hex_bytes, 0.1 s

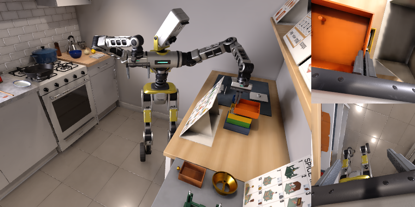R -102 448 1022, 0 100 0, -100 0 -7, 110. L 504 582 949, -10 98 -18, -88 -1 47, 2. Base. Camera 1632, 0 53 85, 100 0 0

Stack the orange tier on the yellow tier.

80080080080080080000080080180080D7FE807FFF800800800
